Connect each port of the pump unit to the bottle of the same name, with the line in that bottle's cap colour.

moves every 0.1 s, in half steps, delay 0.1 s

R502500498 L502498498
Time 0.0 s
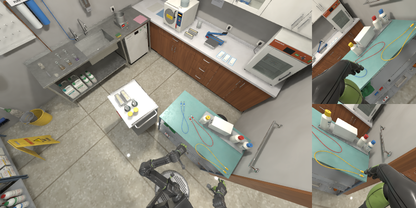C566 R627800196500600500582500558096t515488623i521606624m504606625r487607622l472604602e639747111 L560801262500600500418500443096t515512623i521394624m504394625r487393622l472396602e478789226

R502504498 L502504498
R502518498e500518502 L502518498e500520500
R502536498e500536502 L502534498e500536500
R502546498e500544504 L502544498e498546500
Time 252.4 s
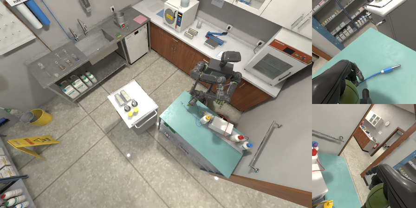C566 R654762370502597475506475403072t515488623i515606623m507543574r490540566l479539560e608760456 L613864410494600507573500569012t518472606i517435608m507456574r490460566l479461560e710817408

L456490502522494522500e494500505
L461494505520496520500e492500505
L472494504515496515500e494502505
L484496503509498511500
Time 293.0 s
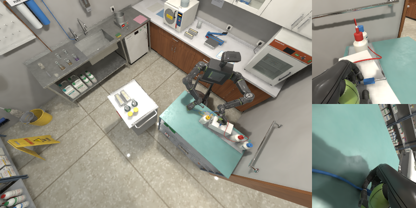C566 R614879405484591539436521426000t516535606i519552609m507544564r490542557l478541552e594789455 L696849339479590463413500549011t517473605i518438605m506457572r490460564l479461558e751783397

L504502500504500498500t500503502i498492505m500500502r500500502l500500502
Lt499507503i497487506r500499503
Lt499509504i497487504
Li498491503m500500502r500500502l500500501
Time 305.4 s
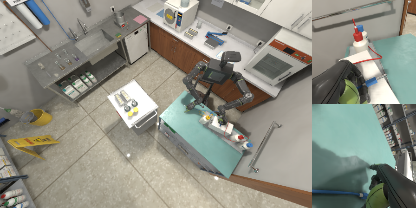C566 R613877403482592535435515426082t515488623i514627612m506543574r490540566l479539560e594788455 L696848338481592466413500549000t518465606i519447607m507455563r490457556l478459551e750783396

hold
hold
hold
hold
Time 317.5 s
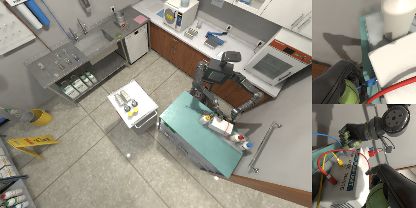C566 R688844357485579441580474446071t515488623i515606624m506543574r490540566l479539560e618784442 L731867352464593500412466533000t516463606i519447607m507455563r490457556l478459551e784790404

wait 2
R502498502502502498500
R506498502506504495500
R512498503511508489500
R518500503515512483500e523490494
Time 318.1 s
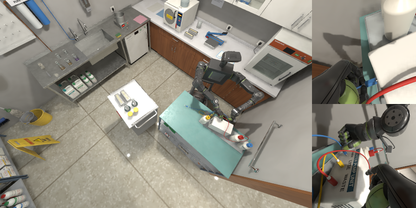C566 R689844357486581443579474444071t515488623i515606624m506543574r490540566l479539560e619783442 L731867352464593500412466533000t516463606i519447607m507455563r490457556l478459551e784790404

R520500504520514480500
R522498504520514480500e519502494
R522500504520514480500e513518493
R522502504522514478500e509530493
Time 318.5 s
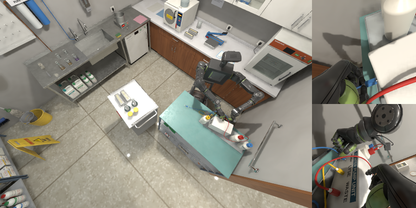C566 R694845358493589456569472433071t515488623i515606624m506543574r490540566l479539560e623782440 L731867352463593500412466533000t516463606i519447607m507455563r490457556l478459551e783790404

R518504503520514480500e504534494
R514506505515512485500e507536493
R508510505509506491500e502530496
R501516506e500532496
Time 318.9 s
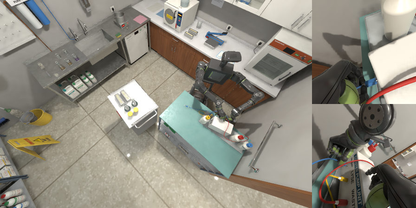C566 R698846359502595470557474422071t515488623i515606624m506543574r490540566l479539560e624789439 L731867352464593500412466533000t516463606i519447607m507455563r490457556l478459551e783790404

R498516504e496530500
R496518506e500524498
R496522506e500526498
R496524504i501496502e504524498
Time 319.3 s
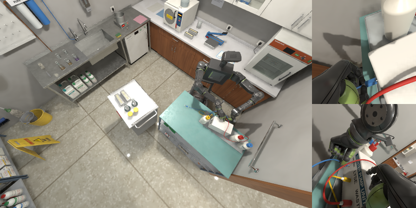C566 R699849360505595470556473422073t515488623i514609622m506543574r490540566l479539560e623794439 L731867352464593500412466533000t516463606i519447607m507455563r490457556l478459551e783790404

R496524502i502493503e504516498
R496524502i502491503e508512499 Le498498500
Ri503490504
Ri503489504
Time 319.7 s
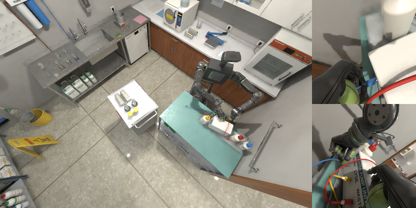C566 R699850360506595468556470423074t515488623i513611621m506543574r490540566l479539560e621798439 L731867352463593499412466533000t516463606i519447608m507455563r490457556l478459551e783790404

Ri503489504
Ri504489504
Ri504488504
hold
Ri504488504
Ri504487504
L493496493
Ri504487504 L491496489
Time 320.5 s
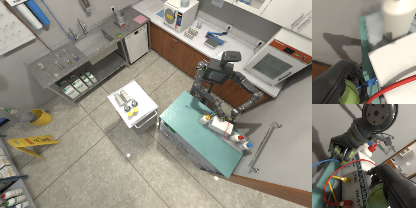C566 R699849360507594467556469423072t515488623i514608623m506543574r490540566l479539560e621798439 L731867352463593500412466533000t516463606i519447608m507455563r490457556l478459551e783790404

Ri505486504 L487496485
L485494483
Ri505486505 L484494481
R496526504509500507500i505485505 L484494479
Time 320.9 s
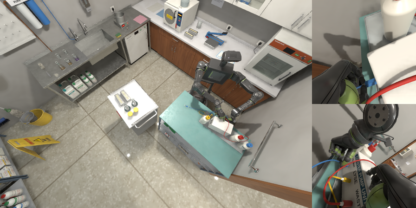C566 R699849360506594467555469423072t515488623i515607623m506543574r490540566l479539560e622798439 L730867351464593500412466533000t516463606i519447608m507455563r490457556l478459551e782790404

L484494479
Ri504484505 L484494481
L485494485
Ri504483505
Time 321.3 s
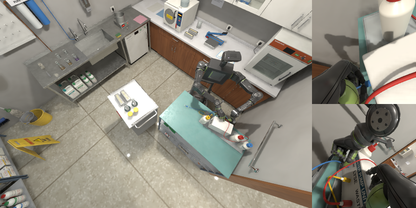C566 R699849360506594467555470422072t515488623i515608623m506543574r490540566l479539560e622798439 L729867350464593500412466533000t516463606i519447608m507455563r490457556l478459551e780790403

hold
Ri504482505
Ri504481505
Ri504480505
hold
Ri503479505
Ri503479506 L483494483
Ri503478506 L482494478
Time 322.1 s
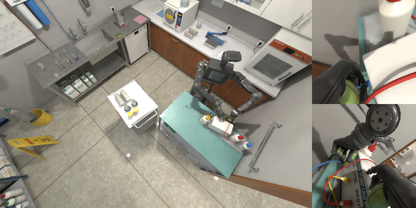C566 R699849360506594467555470422072t515488623i515608623m506543574r490540566l479539560e622798439 L729867350464593500412466533000t516463606i519447608m507455563r490457556l478459551e780790403

L482492476
Ri504477506
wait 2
Ri504476506
Ri505476506
hold
Ri505475506
L480492474
L478492472
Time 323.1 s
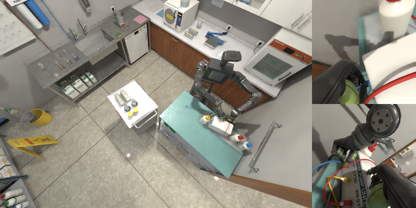C566 R699849360506594467555470422072t515488623i515607623m506543574r490540566l479539560e622798439 L729867350464593500412466532000t516462606i519447607m507455563r490457556l478459551e779790402

R496528504i504474506
L478492470
hold
Ri504473506
hold
L480492472
Ri505473506 L482492478
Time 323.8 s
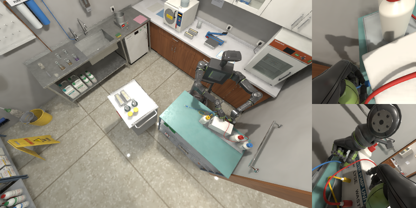C566 R699849360505594467555470422072t515488623i515607623m506543574r490540566l479539560e622798439 L729867350464593500412466532000t516462606i519446607m507455563r490457556l478459551e779790402

L485492483
hold
Ri504473505
hold
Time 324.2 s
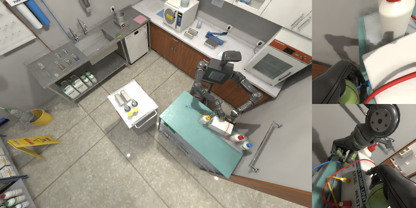C566 R699849360506594467555469422071t515488623i516606624m506543574r490540566l479539560e622798439 L729867350464593500412466533000t516462606i519446607m507455563r490457556l478459551e780790402

hold
hold
L489492489
L492492495
L496494504
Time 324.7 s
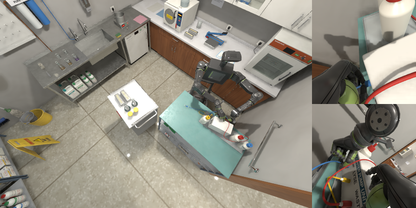C566 R699849359506594467555469422071t515488623i516606624m506543574r490540566l479539560e622798439 L729867350463593500412466533000t516462606i519446608m507455563r490457556l478459551e780790403

Ri503473505 L499494508
L499494508
hold
hold
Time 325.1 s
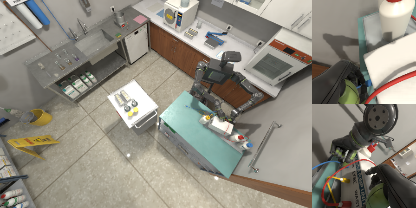C566 R699849359507594467555469423071t515488623i516605624m506543574r490540566l479539560e621798439 L729867350463593499412466533000t517462606i519446608m507455563r490457556l478459551e782790403

hold
Ri502474505
Ri502475505
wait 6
Ri502476505
hold
hold
hold
hold
Ri503476505
hold
hold
hold
hold
hold
Ri504476505
hold
hold
hold
R493524509 Lt502488493i502512492
R493516509i503477505 Lt501496497i501504496m500501504r500501504l501501503
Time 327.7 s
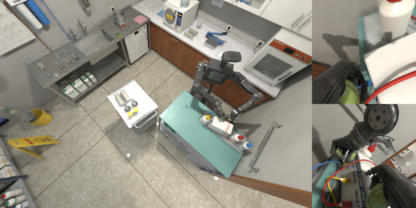C566 R699849359507594467556469423071t515488623i515605624m506543574r490540566l479539560e621798439 L730867350463593499412465534000t517462606i519447608m507455563r490457556l478459551e782790403

R495504508 Lt501505501i499493499m500502508r500503508
R497488510 Lt500509501i498488500m499501510r500502505l501502507
R497474512 Lt500510501i498488501
R503464514i501486502 Lt500506500i499494501m500500502r500500502
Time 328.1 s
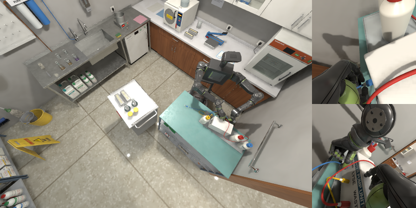C566 R699846360505595470556472422065t515488623i518593628m506543574r490540566l479539560e622795439 L730867351463593500412465533007t518469607i518437607m506456572r490460562l479461557e782790404

R514452521i500498500 Lt500501500m500500501l500500502
R527444532i498516497 Lr500500502
R535446541i497520496e508476501 L504494504m500500501r500500502
R537456543i498516496e510500497 L506486504
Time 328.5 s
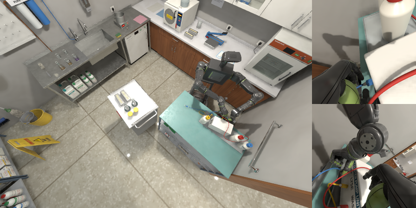C566 R703836365503596471556474421066t515488623i517594627m506543574r490540566l479539560e622788440 L730867351463593500412465534012t518472607i518434608m506456574r490460564l478461559e782790404

R529468535e510502497 L507476507
R516482523e508494499 L511468507r500500501
R507488513e506496499 L517462511e517482511
L520454520
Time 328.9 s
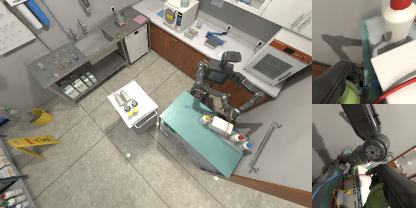C566 R709830371503596471556474421071t515488623i516605624m506543574r490540566l479539560e624787439 L732861352463593500412465534011t518471607i518434608m506456574r490460566l478461560e785788405

L527440532
L531434543
L530434545
L529440543
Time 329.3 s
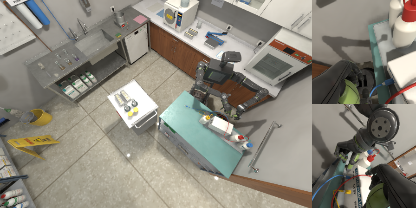C566 R709830371503596471556474421071t515488623i516605624m506543574r490540566l479539560e624787439 L738849359463593499412465534011t518471607i518434608m506456574r490460566l478461560e793784411

L519456532
L510474519
L503488508
hold
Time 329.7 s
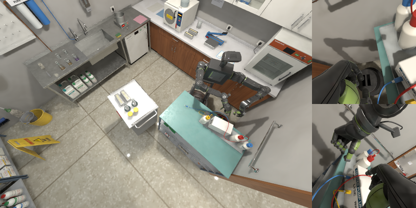C566 R709830371503596471556474421071t515488623i516605624m506543574r490540566l479539560e624787439 L742841364463593499412465534011t518471607i518434608m506456574r490460566l478461560e800783416

hold
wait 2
L498496504
hold
L498496504
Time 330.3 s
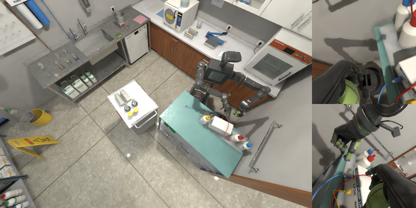C566 R709830371503596471556474421071t515488623i516605624m506543574r490540566l479539560e624787439 L742840364463593500412465534011t518471607i518434608m506456574r490460566l478461560e800783417

hold
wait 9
B502500503
B508499516
B516499532
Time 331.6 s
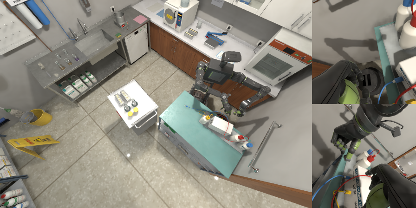C566 R710830371504596471557474422071t515488623i516605624m506543574r490540566l479539560e624787439 L743840365463593499412465533011t518471607i518434608m506456574r490460566l478461560e800783417

B521499543
B521499541
B515499529
hold
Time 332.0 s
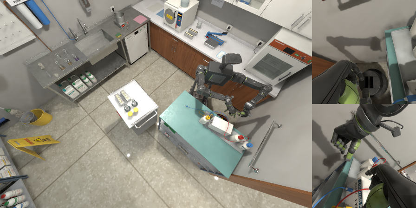C566 R722831364507596472566475429071t515488623i516605624m506543574r490540566l479539560e629787423 L756841362463593495409465522011t518471607i518434608m506456574r490460566l478461560e806783421

hold
hold
hold
hold
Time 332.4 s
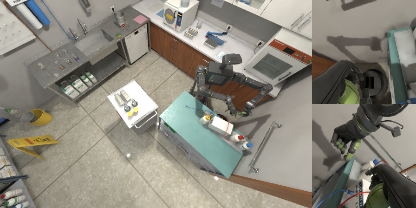C566 R723830366507596472566474430071t515488623i516605624m506543574r490540566l479539560e629787421 L757840364463593494409465522011t518471607i518434608m506456574r490460566l478461560e807783422

hold
hold
hold
hold
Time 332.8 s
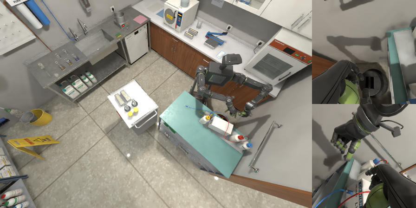C566 R723831364507596472566475430071t515488623i516605624m506543574r490540566l479539560e630787421 L757841362463593495409465521011t518471607i518434608m506456574r490460566l478461560e807783422

hold
hold
hold
R490490505500502500500
